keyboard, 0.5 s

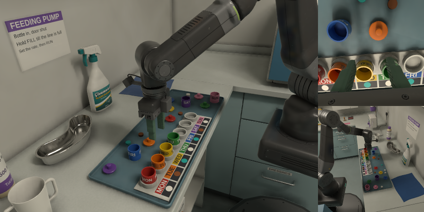R -26 409 581, 0 100 0, 43 0 90, 49. Camera 1371, -2 49 87, 100 5 0

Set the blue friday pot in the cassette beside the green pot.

> a64 f15 s24
